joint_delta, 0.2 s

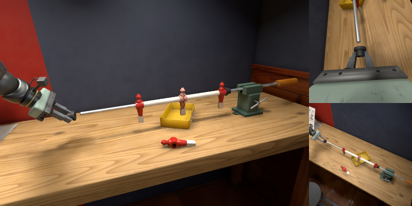R joints -14 32 -5 108 -59 50 -26, 581 -54 123, 24 -65 -72, -94 3 -34, 24. Torso joints 480. Base. Camera -100 -237 383, 92 -20 -35, -24 -97 -7

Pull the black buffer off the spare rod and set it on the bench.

R522477508514551442571476 B500500500
